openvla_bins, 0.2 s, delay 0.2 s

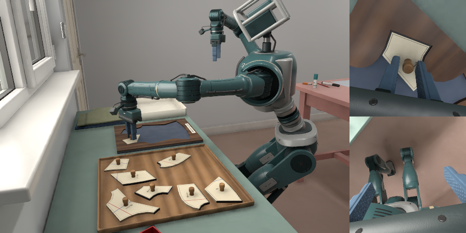R 221 -312 1585, 4 95 31, 29 -31 91, 110. L -184 82 1283, 4 95 31, -64 -21 74, 26. Base. Camera 495, -5 -95 -31

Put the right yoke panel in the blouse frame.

128 128 128 128 128 128 255 131 114 103 128 116 124 98 128 128 128
